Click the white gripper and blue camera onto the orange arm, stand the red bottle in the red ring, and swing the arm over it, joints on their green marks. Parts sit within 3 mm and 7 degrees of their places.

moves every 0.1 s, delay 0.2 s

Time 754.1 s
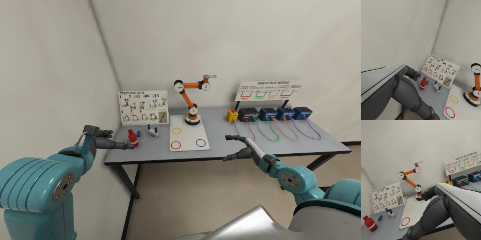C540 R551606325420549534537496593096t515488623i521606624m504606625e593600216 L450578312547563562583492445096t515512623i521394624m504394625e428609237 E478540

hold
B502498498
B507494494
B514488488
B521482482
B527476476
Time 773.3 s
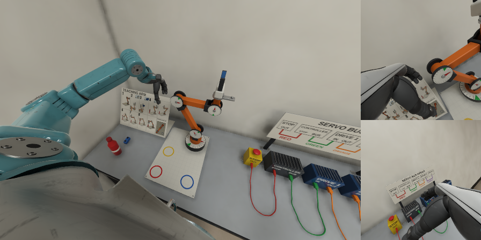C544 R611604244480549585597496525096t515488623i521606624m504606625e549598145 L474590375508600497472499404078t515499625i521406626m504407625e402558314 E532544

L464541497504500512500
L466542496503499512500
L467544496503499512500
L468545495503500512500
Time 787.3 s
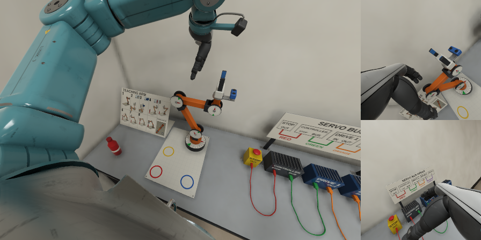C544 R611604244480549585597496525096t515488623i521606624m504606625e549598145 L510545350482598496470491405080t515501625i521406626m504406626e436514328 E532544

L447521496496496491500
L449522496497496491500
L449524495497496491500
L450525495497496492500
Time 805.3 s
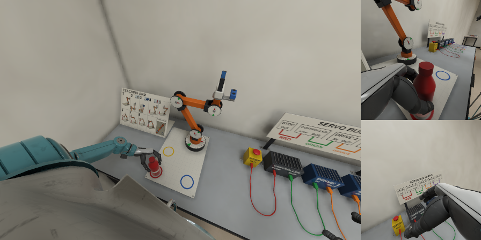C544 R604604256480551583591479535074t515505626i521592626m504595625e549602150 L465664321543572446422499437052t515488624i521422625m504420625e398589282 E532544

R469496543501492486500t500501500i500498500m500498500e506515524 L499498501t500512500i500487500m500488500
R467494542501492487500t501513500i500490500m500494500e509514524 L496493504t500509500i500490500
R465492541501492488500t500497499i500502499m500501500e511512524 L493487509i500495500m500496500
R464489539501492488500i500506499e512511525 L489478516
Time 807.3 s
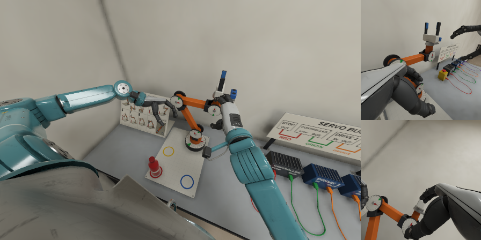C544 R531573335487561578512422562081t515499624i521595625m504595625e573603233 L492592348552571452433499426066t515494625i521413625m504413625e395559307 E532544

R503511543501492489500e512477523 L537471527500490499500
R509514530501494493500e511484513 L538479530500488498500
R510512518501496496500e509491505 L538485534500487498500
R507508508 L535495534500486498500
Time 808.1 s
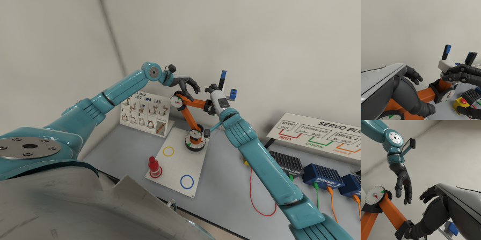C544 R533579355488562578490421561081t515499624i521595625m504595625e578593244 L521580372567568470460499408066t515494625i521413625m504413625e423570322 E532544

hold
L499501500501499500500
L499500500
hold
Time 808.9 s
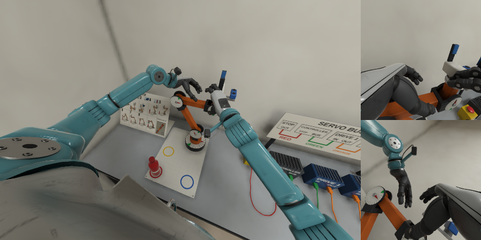C544 R533579354488562578491421561081t515499624i521595625m504595625e578593244 L523582374569567474464500407066t515494625i521413625m504413625e424572322 E532544

R519496492
R526496491
R531498489
R535503487m498501500
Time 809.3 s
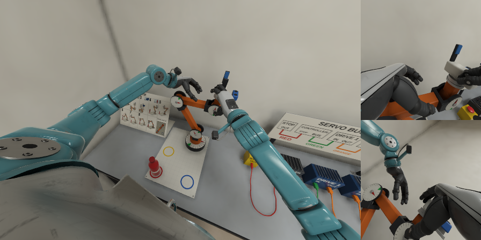C544 R540578351488562578490421561080t515499624i521595625m505594625e583592241 L523582374569567474464500407066t515494625i521413625m504413625e424572322 E532544

R537507487
R537513487m497499499
R535519488500501500500
R532526489m497497499
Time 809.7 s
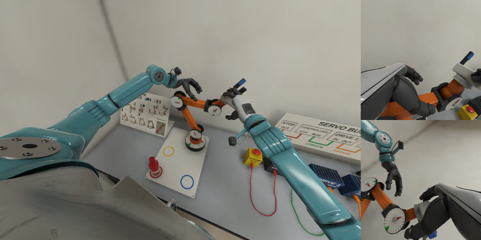C544 R553580346487562578490421561082t515499624i521595625m506597626e593591234 L523582374569567474464500407066t515494625i521413625m504413625e424572322 E532544

R527531491m497496500
R522535493m497495500
R517538495m497494500
R512540497m498494501
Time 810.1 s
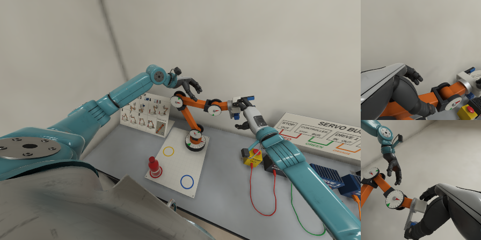C544 R565592342487561578489421560083t515499624i521595625m504598625e598594223 L523582374569567474464500407066t515494625i521413625m504413625e424572322 E532544

R506542499m499494501
R499542501m500495501
R494542503i499497501m501496500
R487541506i499495501
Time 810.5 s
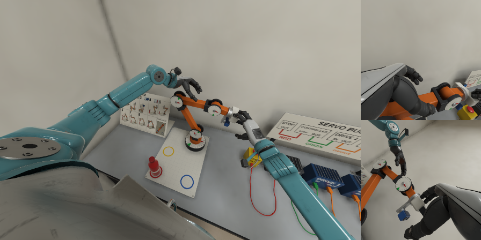C544 R567606341488561578490421560082t515499624i522598625m502594625e595599220 L523582374569567474464500407066t515494625i521413625m504413625e424572323 E532544

R482538508i500493501m502502500
R476535510i500492502m501504500
R473530511i501491502
R474522510i501491502
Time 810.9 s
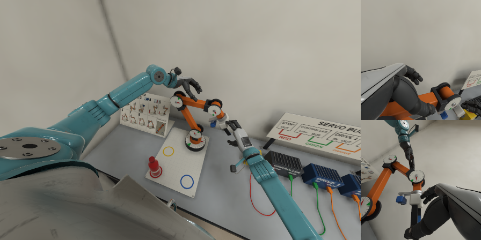C544 R562620343488560579490420560082t515499624i520599624m503592625e584605221 L523582374569567474464500407066t515494625i521413625m504413625e424572323 E532544

R479514508i502491501
R487508505
hold
Ri503497500
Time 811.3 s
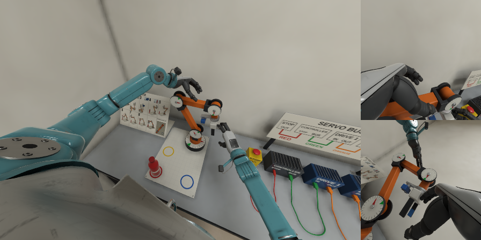C544 R553627347488561578491421560080t515499624i519593626m504595625e572608224 L523582374569567474464500407066t515494625i521413625m504413625e424572323 E532544

hold
Ri504498501 L500501500t500498500i500503500m500503500
R494502501i504499501 L502506499t500496500i500505500m500505500
R491503502 L505512498t500496500i500505500m500505500
R489504503i503500500 L509519496t500496500
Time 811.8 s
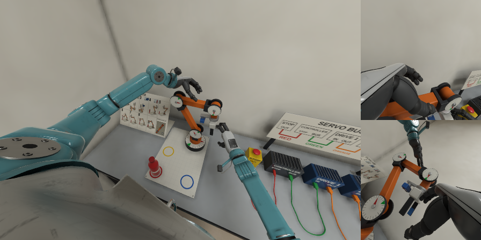C544 R553628347488561578491421561079t515499624i520592626m504595625e571608225 L523582374569567474464500407063t515493625i521414625m504414625e424572322 E532544

R490504503i503500500 L511523495t500496500i500503500
R493503502i503501500 L510522495t500487499i500508499m500504499
R496501500 L508518497t500498500i500502500m500501500
R501498496 L507515498499501499500t500502500i500498500
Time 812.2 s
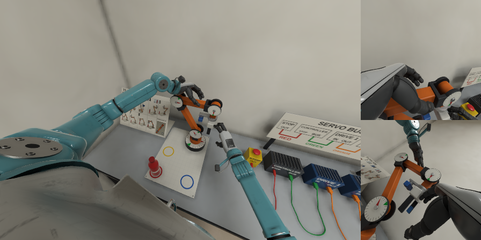C544 R551629348488561578491421561080t515499624i521593626m504595625e568608226 L527591372569567474464500407050t515485624i521421625m504419625e426576321 E532544

R508494491 L505512498t500499500i500502500m500502500
R521489484i501501500 L503506498500500500500t500491500i500509500m500508500
R533485479i498501499 Lt500488500i500512500m500512500
R541482479 Lt500489500i500511500m500511500
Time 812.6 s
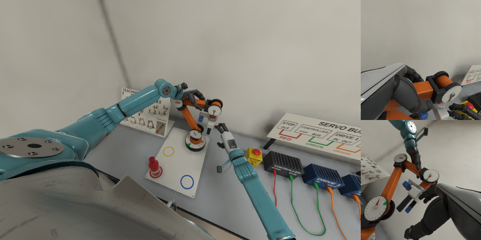C544 R553627345488562578490421561080t515499624i524593626m504595625e571608224 L530596371570566472463500407046t515483624i521423625m504421625e428578320 E532544

R544481480i498501500 Lt500490500i500512500m500512500
R546481480i499501500 Lt500495498i500504499m500501499
R546480480501500500500 Lt502480493i500512496m500505497
R546480480 L501501498t503466486i499520492m500509495
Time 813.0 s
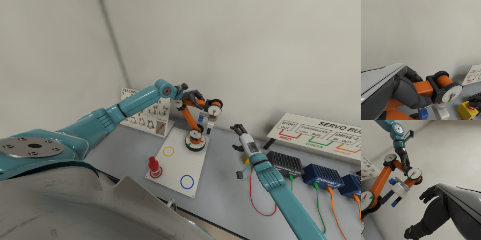C544 R573619335488562578490421561081t515499624i521595625m504595625e592603212 L529596371570566473464500407029t515476625i521432626m504432626e428578320 E532544

R546481481501500501500 Lt504463484i499524491m500512495
R546482481502500501500 Lt504463485i500525491m500513496
R546481480 Lt503470489i500521493m500511497
R546480480502500500500
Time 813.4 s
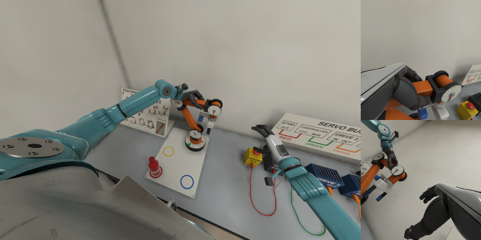C544 R590611328488561579491421560081t515499624i521595625m504595625e603596206 L530596371570567473464500407027t515473624i520432625m504431625e428579320 E532544

R546481480502500500500 Lt503467487i499523492m501512496
R546481481e518476484 Lt503470489i500520493m501511496
R545481481 Lt504467487i500523492m501512496
R544482481501500500500 Lt504463484i500525490m500513495
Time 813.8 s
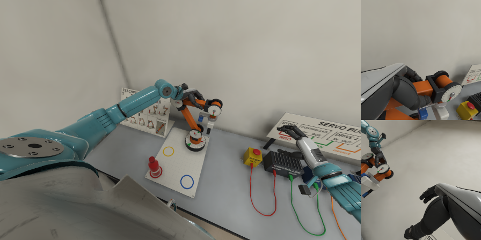C544 R609603319488558580491419558081t515499624i521595625m504595625e614585198 L530596371570567473464500407027t515474624i520432625m504431625e428579320 E532544

R541483482
R531487487 Li499525491
R520491491
R510496496
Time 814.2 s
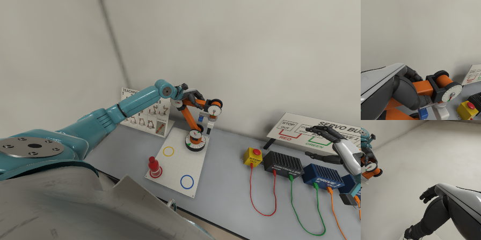C544 R628595311488558581491418557081t515499624i521595625m504595625e621574191 L529596371570567473464500407027t516473624i521432625m504432625e428579320 E532544

hold
hold
R500500500
L502500499
L508497497500502501500
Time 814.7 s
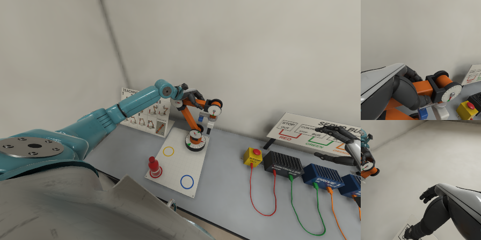C544 R630594310488558581491418557081t515499624i521595625m504595625e621572191 L530596371570567473464500407027t515473624i520432625m504431625e428579320 E532544

L517493493500505501500
L530489485501508501500
L543484477501511501500
L550480468501513500500
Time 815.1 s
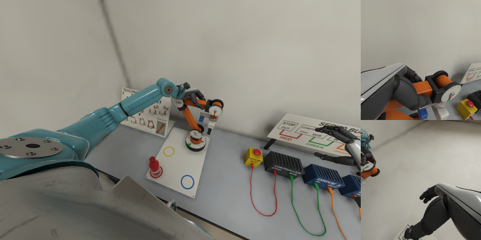C544 R631593310488558581491418557081t515499624i521595625m504595625e623572190 L534596369566569470460499408027t514474624i518432625m503432625e433578321 E532544

L550476462502514499500
L547478458502514498500
L544482457502514498500
L542487454501514498500
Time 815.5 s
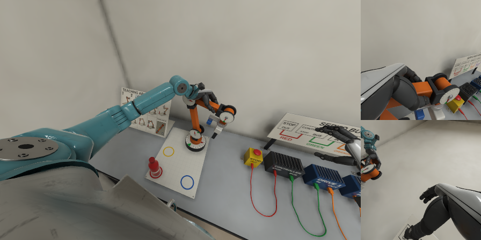C544 R631594309488558581491419557081t515499624i521595625m504595625e622572190 L546594360559572463449498414026t511473624i518432625m503431625e441578323 E532544

L539489452501514498500e524499501
L532487452501514497500
L523486454499514496500
L512480464497514493500
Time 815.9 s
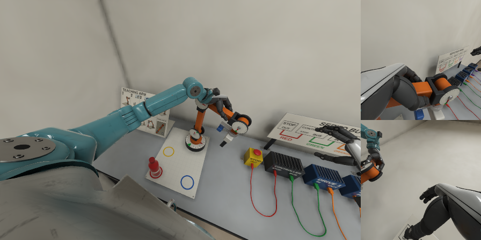C544 R631594309488558581491419557081t515499624i521595625m504595625e622572190 L558594345551574456436498423027t511473624i518432625m503431625e451578323 E532544

L503474472494514491500
L497469477493513490500
L495468478493513491500
L493469480493514492500
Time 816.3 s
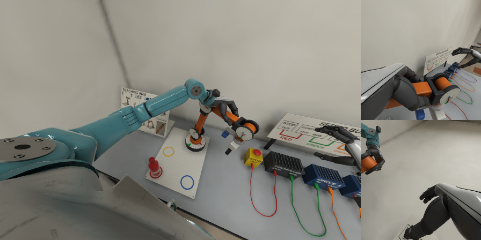C544 R631594309488558581491419557081t515499624i521595625m504595625e622572190 L558590336547569444425498434027t510473624i517432625m503431625e451579323 E532544

L492468483492514492500
L493472485493511493500
L496474487495509494500
L499477489
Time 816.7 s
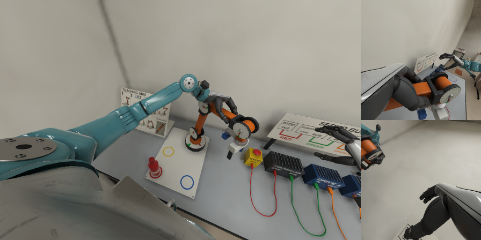C544 R631594309488558581491419557081t515499624i521595625m504595625e621572190 L552584332542559431416497446027t510473624i517432625m503431625e448579323 E532544

hold
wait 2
L504484491501503497500
L504483491502503498500
L504481492
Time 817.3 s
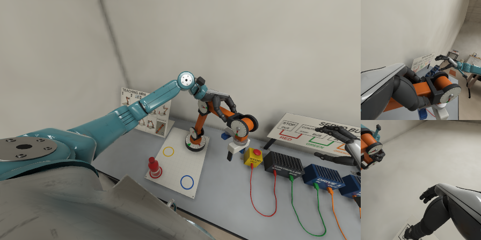C544 R631594309488558581491419557081t515499624i521595625m504595625e621572190 L550581331541556428414497450027t509473624i518432625m503431625e448579323 E532544

L503479493500502497500
L503476494498502496500
L502474495497502495500
L501473496496503494500
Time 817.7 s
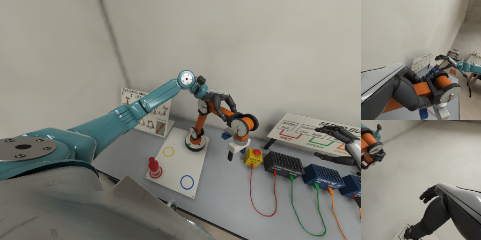C544 R631594309488558581491419557081t515499624i521595625m504595625e621572190 L550580332540557428414497450027t509473624i518432625m503431625e448578323 E532544

L501475496496502494500
L502479495498502496500
L503483493
L502491491501504497500
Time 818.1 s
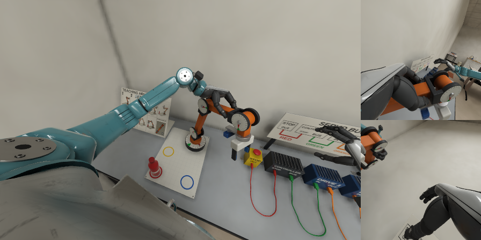C544 R630594309488558581491418557081t515499624i521595625m504595625e621572190 L549576333542551425414498450027t509473624i518432625m503431625e448578324 E532544

L501499487502506498500
L499510477503509499500
L497519468505513501500
L492523463506515502500
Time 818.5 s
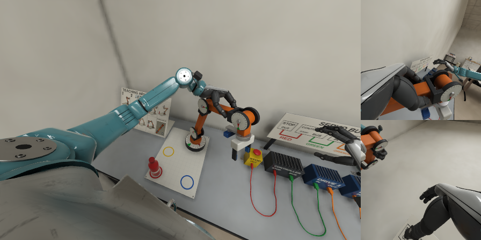C544 R631594310488558581491418557081t515499624i521595625m504595625e622572190 L549577332541551425412499452027t511473624i518432625m504431625e448578324 E532544

L488523463507515503500
L483525462507516503500
L480525465507516502500
L478523470507515502500
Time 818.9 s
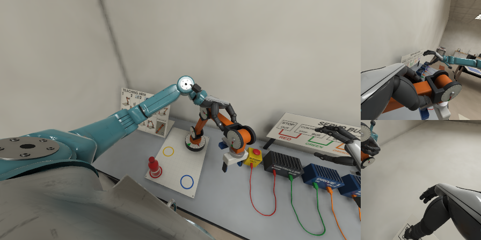C544 R630594310488558581491418557081t515499624i521595625m504595625e621572191 L545585320526558423405501468027t513473624i519432625m504431625e447582322 E532544

L476518476509514502500t504464485
L472510485509514502500
L468502494509515501500
L466499499509516500500
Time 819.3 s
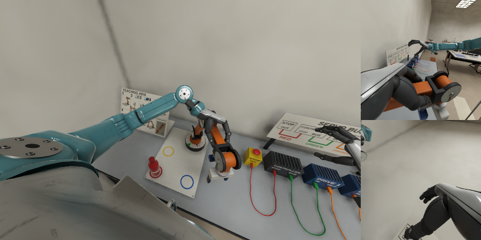C544 R630594310488558581491418557081t515499624i521595625m504595625e621572191 L536594309509568427401501488027t513473624i519432625m504432625e442584320 E532544

L466499501509516500500e486487505
L466498503509517500500
L465498505510517499500
L465499507509517498500
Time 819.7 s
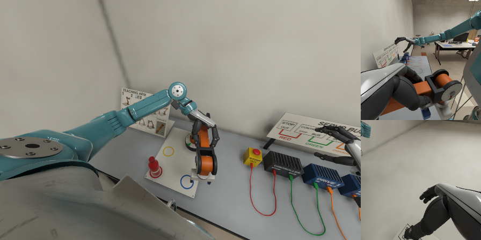C544 R630594310488558581491418557081t515499624i521595625m504595625e621572191 L520595308493578438401500512027t513473624i520432625m504431625e434579322 E532544

L465499509509517498500
L466498511509517497500
L467498513509517497500
L467499515509517496500
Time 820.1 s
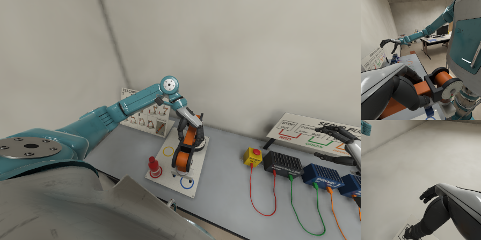C544 R630594310488558581491418557081t515499624i521595625m504595625e621572191 L506595311483585450406501533027t513473624i520432625m504431625e429576322 E532544

L468499517509517495500
L469499519509517495500
L470499520508517495500
L472499521507516495500e487484501
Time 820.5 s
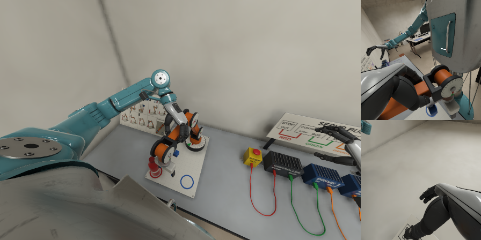C544 R630594310488558581491418557081t515499624i521595625m504595625e621572191 L492595318479591466416501555027t513473624i520432625m504431625e423573322 E532544

L475499521507515495500e487479503
L480499518505512496500t503464484m501513495e491481503
L487499513502509498500e498490503
L493500507501505500500
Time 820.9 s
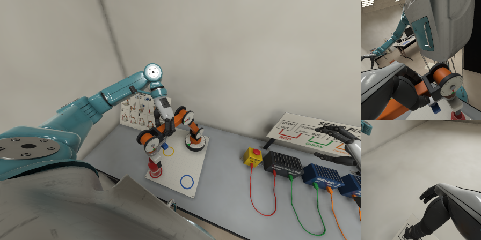C544 R630594310488558581491418557081t515499624i521595625m504595625e621572191 L481595327480596480431501572027t513473624i520432625m504431625e418566322 E532544

hold
hold
hold
L497496497
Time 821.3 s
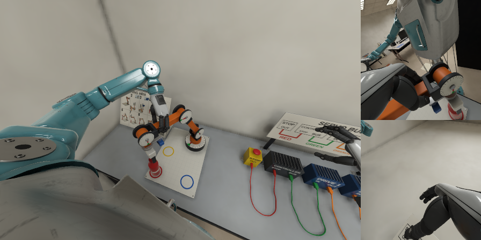C544 R630594310488558581491418557081t515499624i521595625m504595625e621572191 L477595331480596483437501578027t513473624i520432625m505431625e417564323 E532544

L494492494
L491488492
L489486491t508464485
L490486490
